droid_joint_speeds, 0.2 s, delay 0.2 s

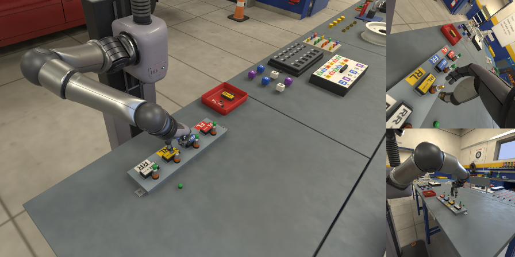R joints 141 63 32 106 144 61 106, 428 -192 938, 0 -1 -100, 2 100 -1, 29, tips 12 19 104, 20 61 105, 5 60 105, -8 34 55. Torso joints 714. Base. Camera 830 -577 1524, -49 55 -68, 72 69 4

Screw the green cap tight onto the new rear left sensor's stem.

[-0.54, -0.73, 0.31, -1.01, -0.17, 1.23, -1.71, 0.64, 0.000, 0.000, 0.000, 0.000, 0.000, 0.000, 0.000, 0.000, 0.000, 0.000, 0.000, 0.000, 0.000, 0.000, 0.000, 0.00]
